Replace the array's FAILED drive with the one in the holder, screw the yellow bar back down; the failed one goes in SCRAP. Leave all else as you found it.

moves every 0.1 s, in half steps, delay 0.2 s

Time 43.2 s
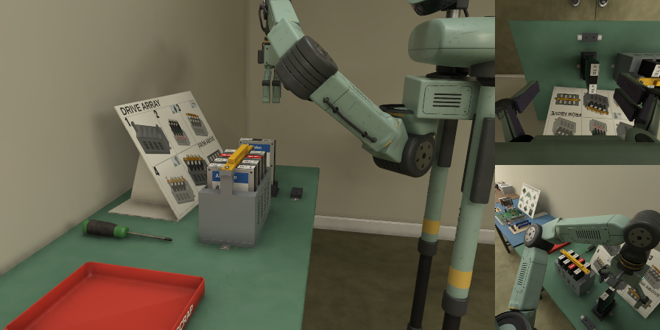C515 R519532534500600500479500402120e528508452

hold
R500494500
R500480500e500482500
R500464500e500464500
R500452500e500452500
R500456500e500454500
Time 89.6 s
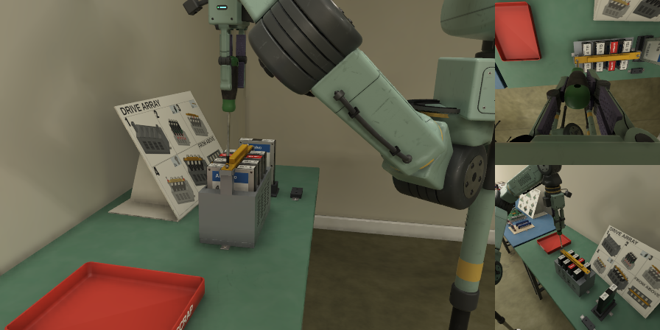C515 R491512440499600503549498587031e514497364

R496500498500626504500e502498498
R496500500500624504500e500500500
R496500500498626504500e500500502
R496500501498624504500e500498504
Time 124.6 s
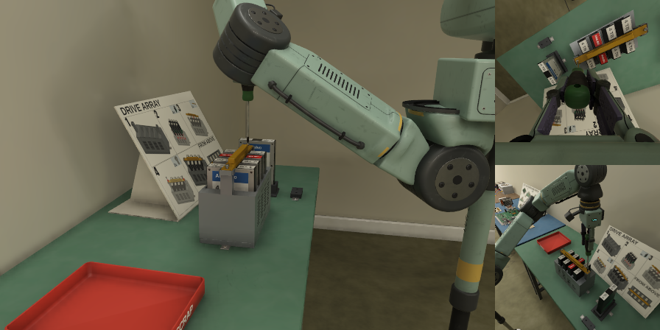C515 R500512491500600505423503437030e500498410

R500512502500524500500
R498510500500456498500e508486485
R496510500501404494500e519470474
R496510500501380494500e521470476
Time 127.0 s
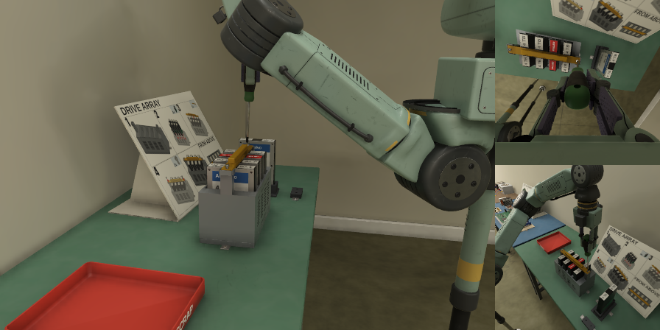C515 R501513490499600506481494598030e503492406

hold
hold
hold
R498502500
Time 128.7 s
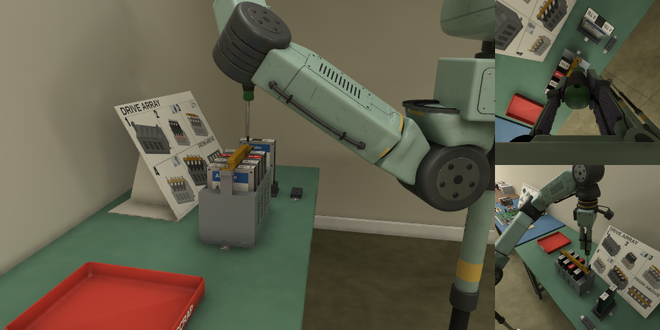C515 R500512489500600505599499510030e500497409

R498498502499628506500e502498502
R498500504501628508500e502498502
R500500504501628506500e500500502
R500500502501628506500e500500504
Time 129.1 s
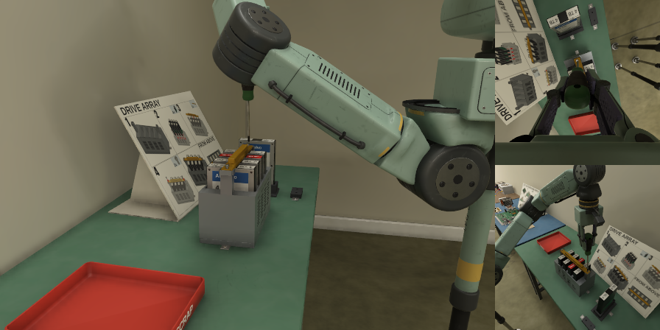C515 R500512490500600505571503430030e500497409

R500498502499626506500e500500504
R500500502499626508500e501498504
R503500504501626508500e502498502
R503500504501624506500e502500502
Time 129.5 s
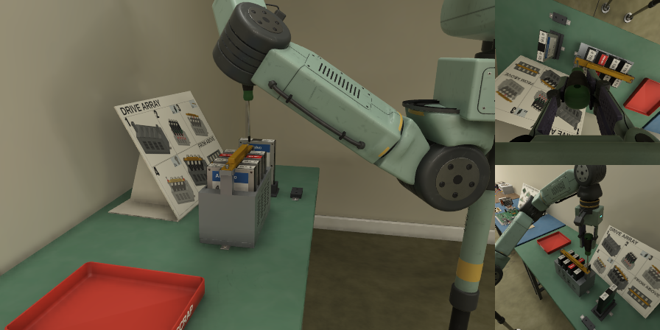C515 R499512490500600505489505401030e500497410

R504498502499624506500e500500502
R504500500499620506500e500500502
R502500500500578504500
R500500500500532502500
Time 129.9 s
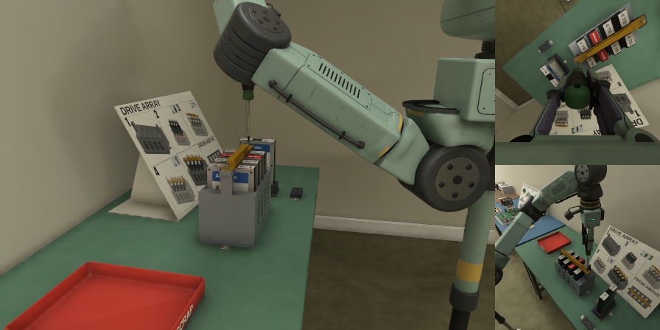C515 R500512491500600505411502454030e500497410

hold
hold
hold
hold
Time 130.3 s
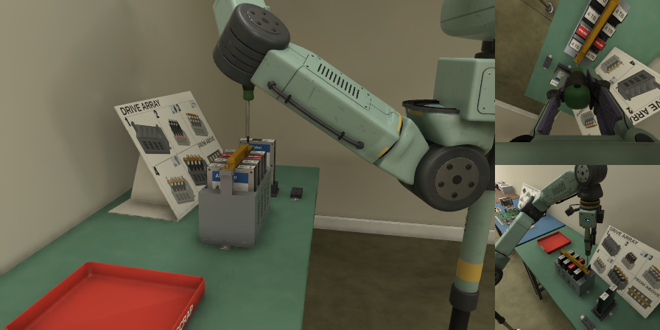C515 R500512491500600505406501467030e500498411

hold
R500500504
R501502506
R501508506
R500512502500492500500
R496510498500452498500e508486483
R496506498501406494500e519470474
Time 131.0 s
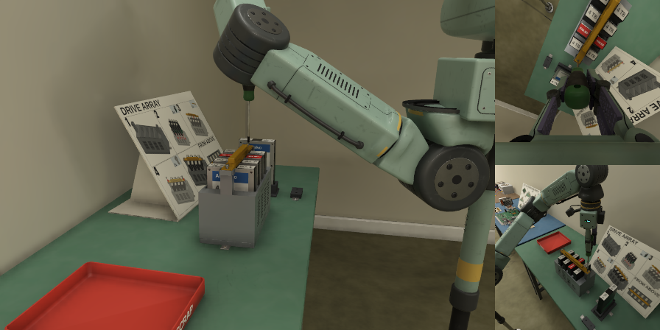C515 R500513492499600505406501466030e500498411

R494506497501380492500
R496504498499372492500e512482487
R497504496499372492500e501498494
R499504496499374492500e497504496
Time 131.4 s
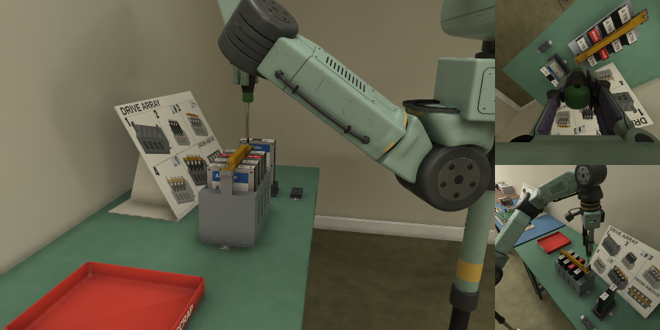C515 R500513491499600505446504416030e504492407

R499504494501374492500e499504494
R501504494501374492500e499504494
R502504496499374492500e499504496
R502504496499374492500e499502496
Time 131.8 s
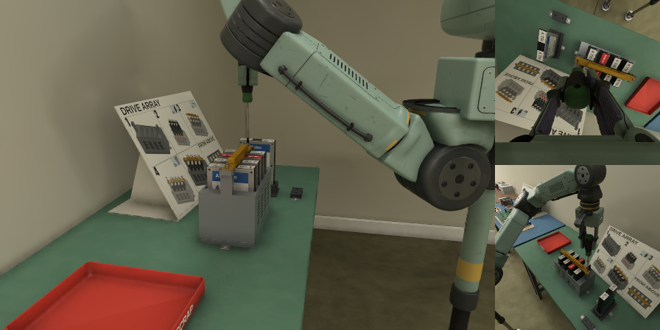C515 R499514490499600505543505410030e503493406

R504504497499374492500e499502496
R504504497501372492500e497504496
R506504499501376492500e498502498
R506504501501374492500e498502500
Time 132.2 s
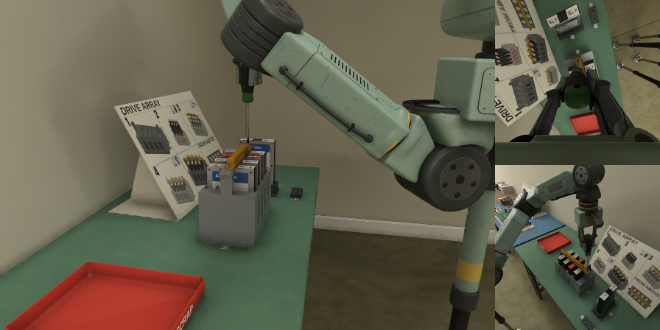C515 R500514489499600505597502476030e504492405

R506504503501372492500e498502500
R504504502501372490500e498502502
R503504504501372490500e498504502
R503504504501372492500e498504504
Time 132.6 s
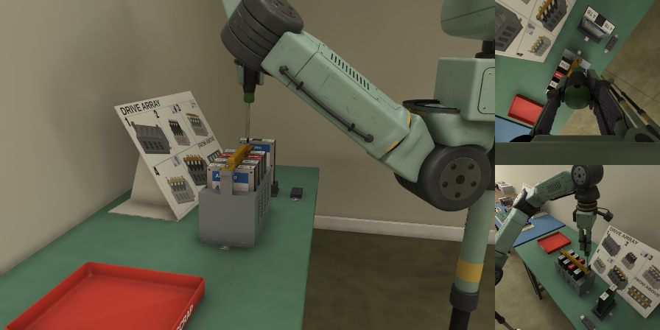C515 R501514489499600505580498560030e504492405

R503504506501374492500e496504503
R501504506501374492500e498504504
R499504506501374492500e497504506
R499504506501382494500e497504506
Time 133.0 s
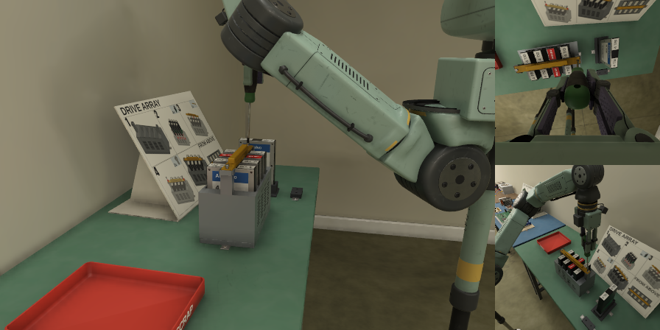C515 R502513490499600505513495599030e504492406

R500504504500422496500
R500504502500470498500
hold
hold
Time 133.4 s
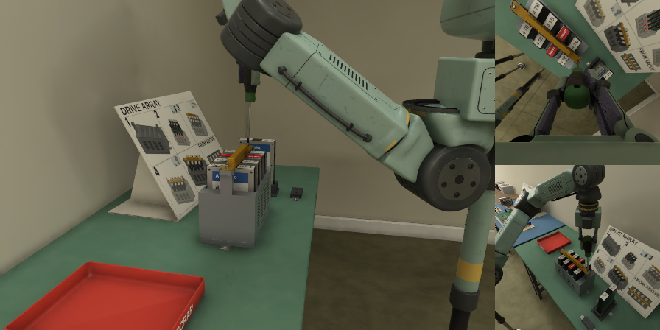C515 R502513491499600505448495585030e504492407

R500498502
R500492500500508500500e495508509
R500490498500550502500e484522514
R500494496500596504500
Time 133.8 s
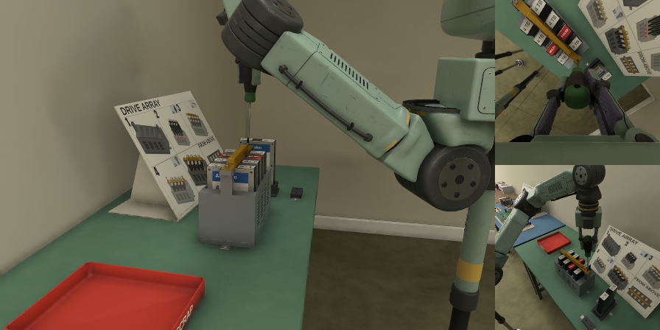C515 R502513491500600505450496586030e503492407

R500498496499620506500e482526512
R499502494499626506500e492514501
R499500494501624506500e499502496
R497500494501628506500e501500494
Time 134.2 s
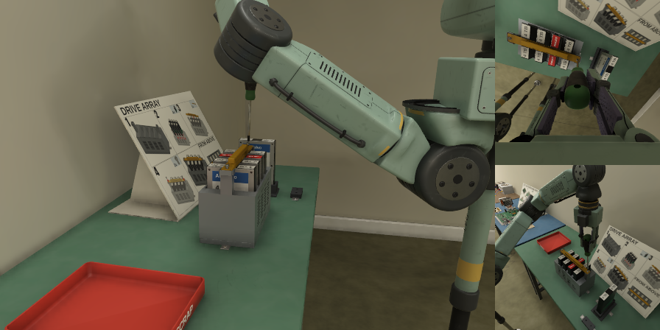C515 R502512490500600505511495599030e500497410

R495498495501626508500e500500496
R494500497499624508500e500500498
R494500499499628506500e500498498
R494500499499628506500e500498498
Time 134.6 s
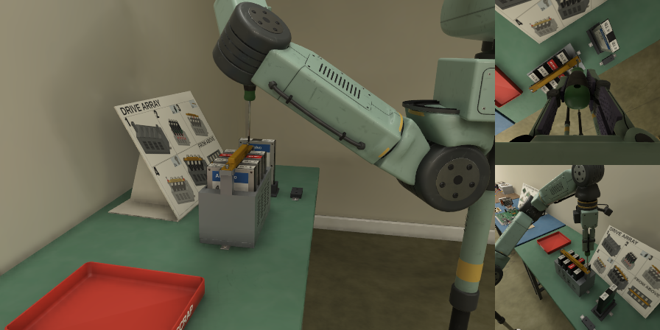C515 R501512489500600505584497554030e500498409

R494498501501626506500e500500498
R496498501501626506500e500500500
R496500503501626506500e502500502
R495500505501624506500e501500504
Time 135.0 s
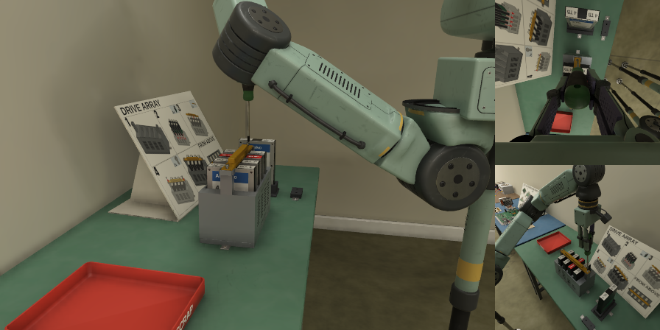C515 R500512489500600505590502457030e500497409

R497500506501626508500e501498506
R499498506499630508500e501498506
R501500504499626508500e501498506
R501500506499626506500e499502506
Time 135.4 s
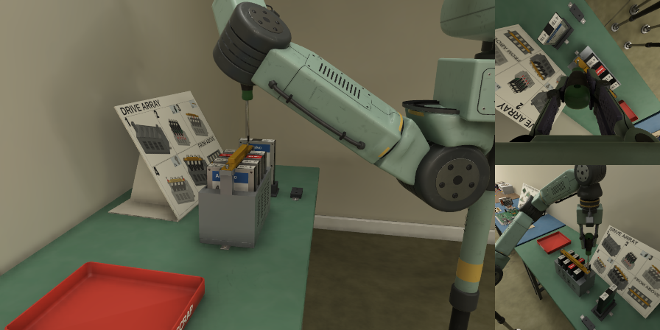C515 R499512490500600505533505406030e500497410

R501500506501626506500e500500504
R503498504501628506500e501498504
R506500503501628506500e502498502
R506500503499618506500e500500504
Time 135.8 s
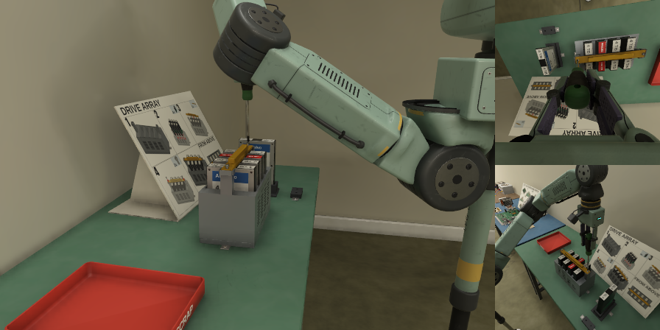C515 R499512492500600505447504415030e500497411

R504506502500576504500
R500512500500522502500
R498510498500456498500
R496506498501408494500e519470478
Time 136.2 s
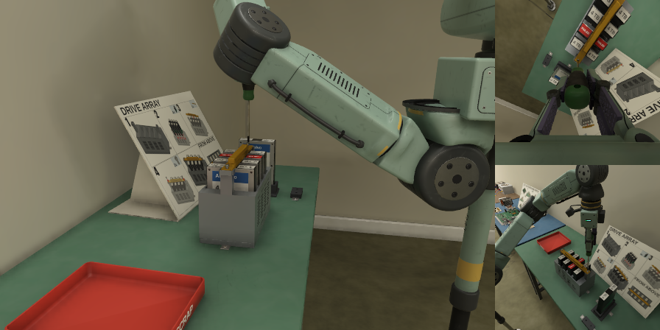C515 R500513492500600505406501465030e500498411

R494504497499382494500
R494504497499376492500e514480486
R497504496499376492500e503498492
R499504494499374492500e499504494
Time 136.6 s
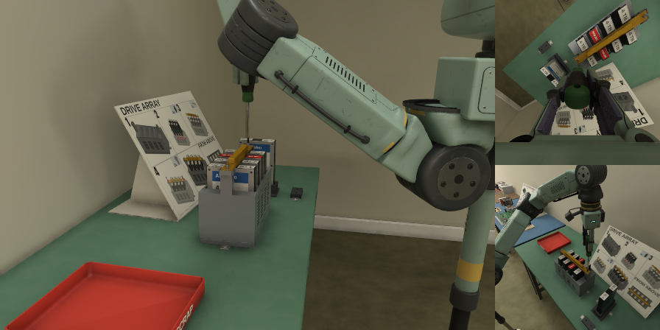C515 R500513491500600505444504417030e503492407

R501504494499376494500e499502494
R501504494499374492500e497502496
R500504496499376492500e499504496
R502504496499374492500e499504496
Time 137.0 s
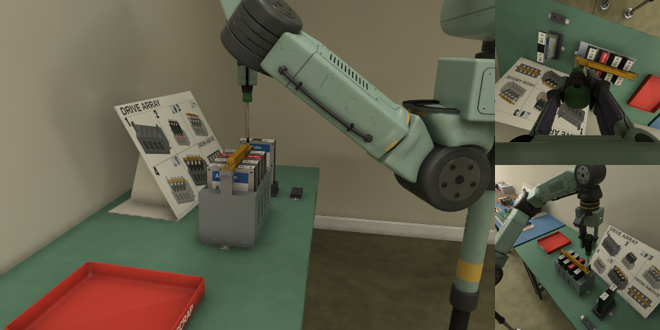C515 R499513490499600505527505404030e503492406

R504504497499376492500e499502496
R504504497501378492500e499502494
R506504499501374492500e499502496
R506504501499376492500e498502500
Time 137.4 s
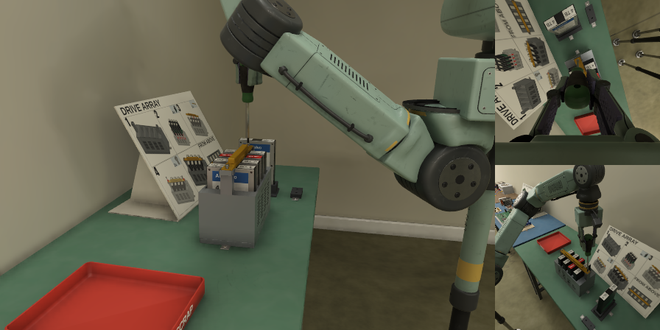C515 R500513489499600505591503459030e503492405

R506504501499376492500e498502502
R506504501501376492500e498504500
R504504502501374492500e498504502
R503504504501376492500e498502504
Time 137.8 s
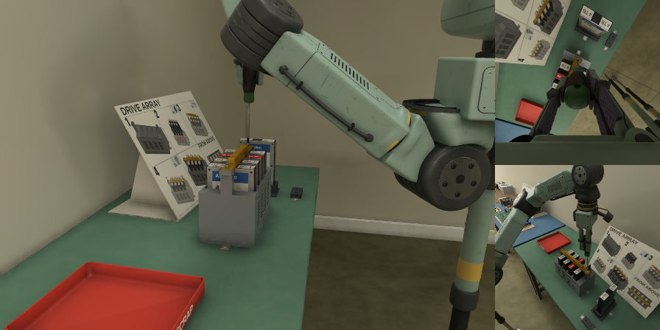C515 R501513489499600505590499543030e504492405

R503504506499376492500e497502506
R503504506499376492500e499502506
R501504506501378492500e497504506
R499504506501374492500e497504506
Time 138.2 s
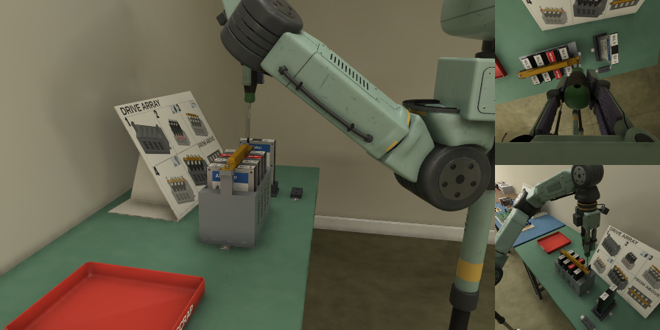C515 R502513490499600505515495599030e504492406

R497504506501376492500e497504506
R497504506499376492500e499502506
R495504505499376492500e499502506
R495504505499384494500e498502504
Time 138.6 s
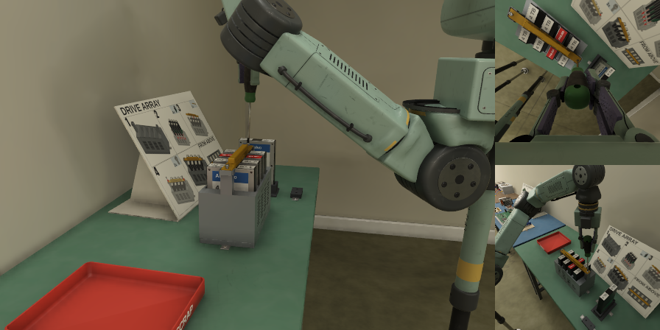C515 R502513491500600505433496574030e503492407

R498504504500424496500
hold
hold
R498504500500498498500
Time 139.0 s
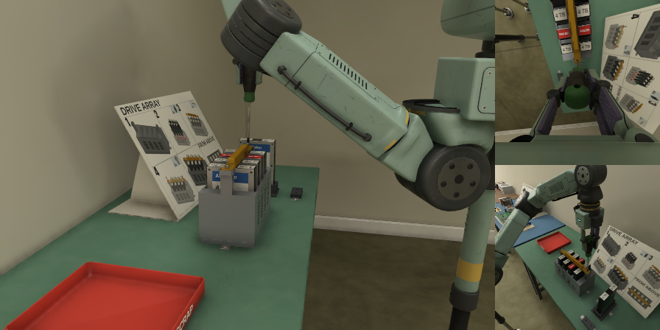C515 R501513492499600505404498529030e504492408

hold
R500502500
R500496502500500500500e497506506
R500490500500504500500e497506510
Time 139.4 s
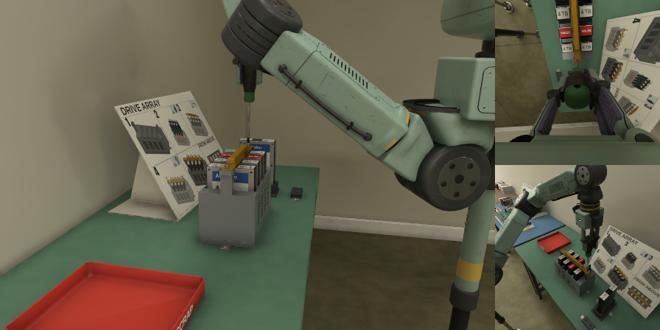C515 R501513492500600505404498529030e504492407

R500490500500520500500
R499494496500538502500
R486498486500550502500
R469500472498556502500
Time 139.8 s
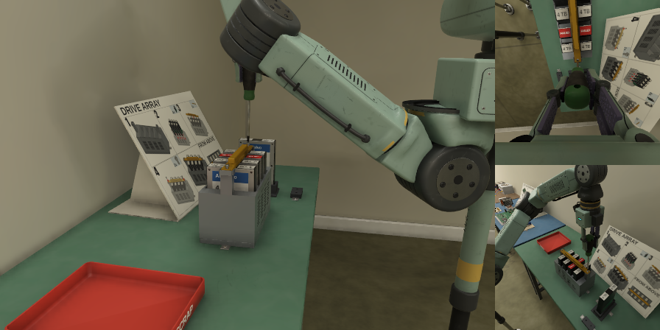C515 R501512492500600505407498537030e503494409

R451502458498568504500e491512473
R440502448498584504500e501498458
R433504441498592504500e506494452
R433508439496596503500e506496454
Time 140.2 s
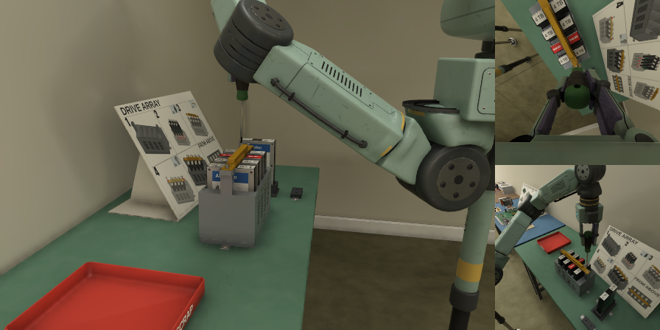C515 R494512485500600504432497573030e501496404

R439514442496594503500e503502458
R442518445496596503500e501506460
R450522449498596502500e498512464
R459524457498598500500e496516467
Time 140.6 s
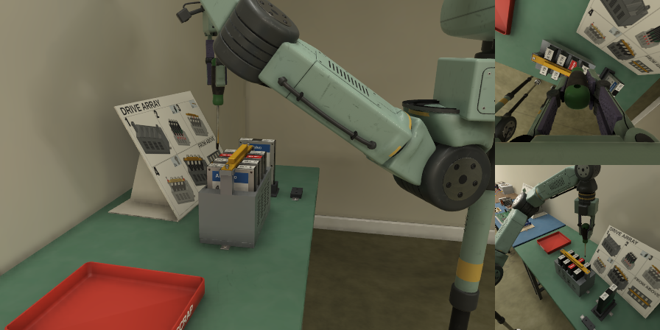C515 R479515472500600501501499600030e501497395

R472520468500594500500e495516475
R477520473500596500500e495516479
R481520475500596500500e495518479
R481522473500596500500e493520479
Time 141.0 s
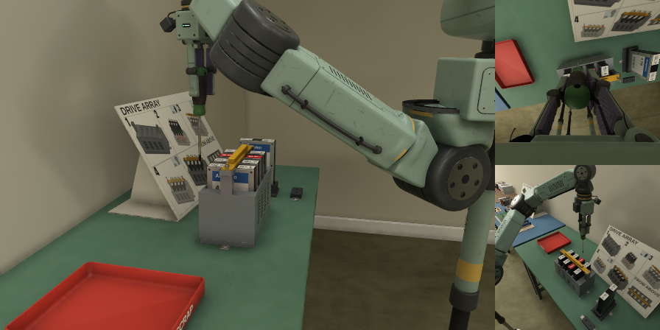C515 R473519465501600500557500582030e500500389

R481522475500594500500e493522479
R481526475500596500500e493524479
R483528476500596500500e495524479
R485528476500594500500e495526479
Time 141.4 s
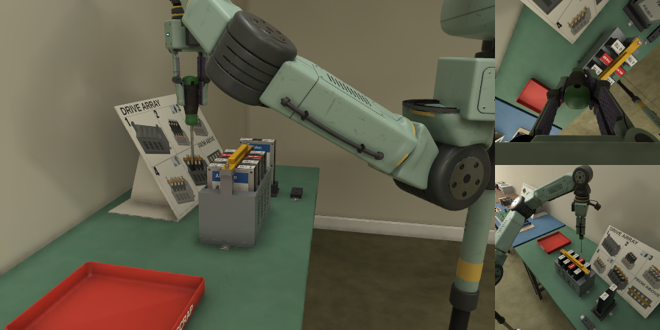C515 R469523460501600500596499528030e499504385

R483530474500596500500e495526477
R483532474500598498500e503512472
R485532476502596498500e507504473
R485532476502596498500e508504471
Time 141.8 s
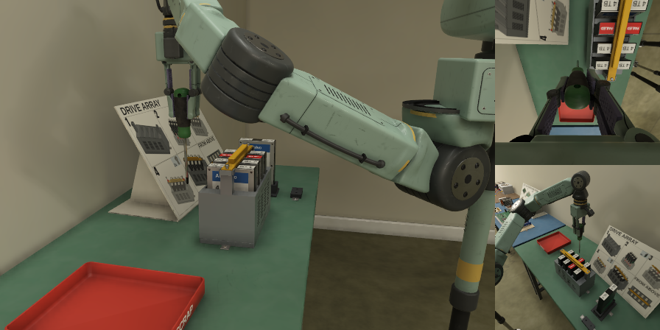C515 R466530455501600499593499462030e498509380

R485530476502596500500e505510474
R487530478500596500500e505508478
R490526483500596500500e504508482
R490526485502594498500e504504482
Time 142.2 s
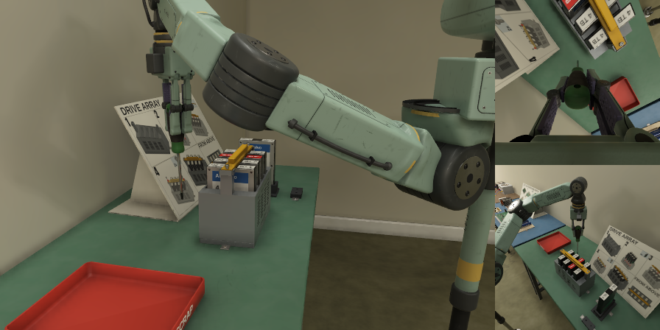C515 R462537449501600500541499409030e500510375

R490536485502580498500e500518480
R488546480502562500500e497530477
R492558485500536500500e505518476
R493562489e509506479
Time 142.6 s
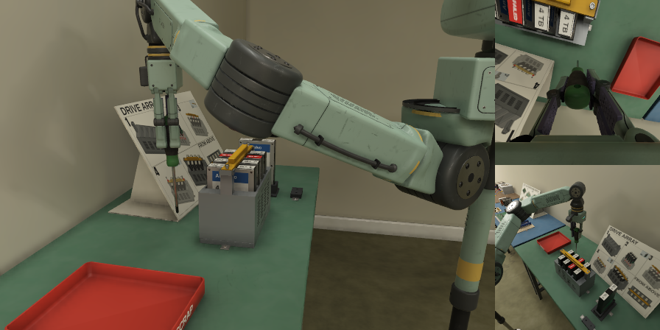C515 R460543446502600500489500401030e500514371

R497552494e506506485
R494534499
R475522507
R450518512
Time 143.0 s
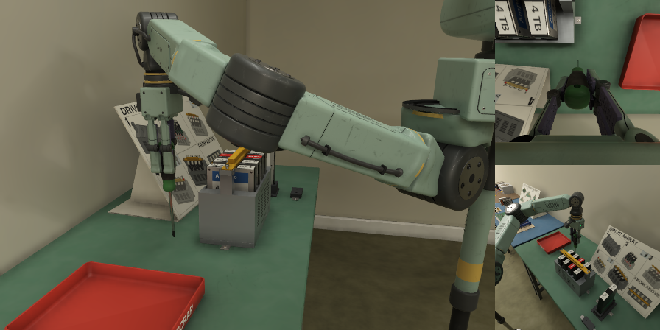C515 R459554444502600499479500402030e500516368

R434520514500500502500
R432528516
R436536514
R440540513
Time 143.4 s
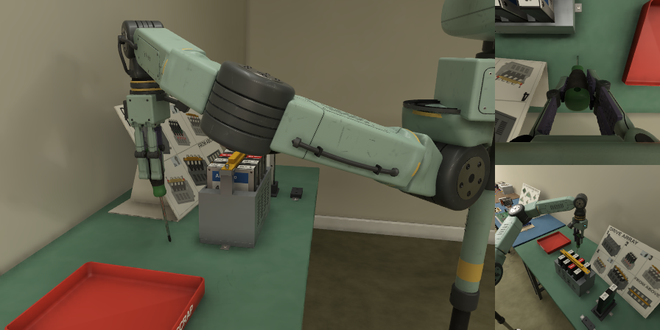C515 R449557446503600499479500402031e496518375

R442546513
R446548514
R450550512501500504500
R454552511
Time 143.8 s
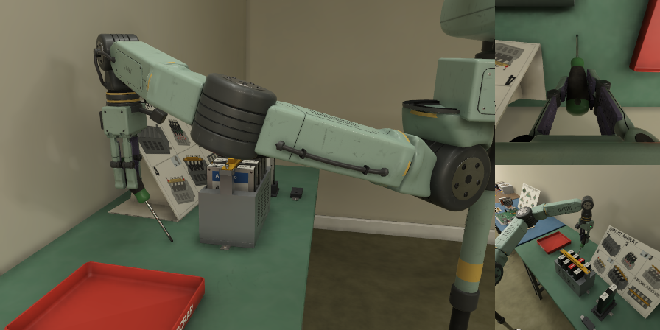C515 R436565449503600499479500402031e492522383

R459554509
R463556508
R469562508
R475564507500500504500
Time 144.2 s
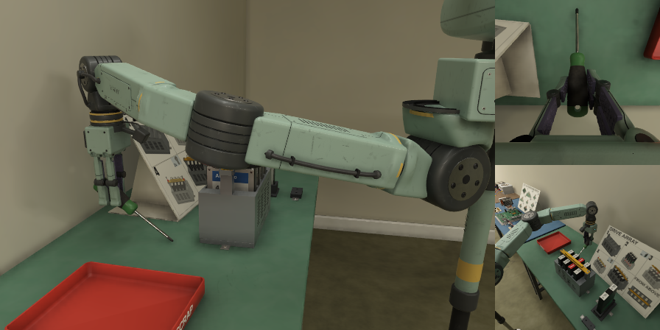C515 R428575451502600500479500402031e490528389

R481566504
R486564502
R492544501
R498518502
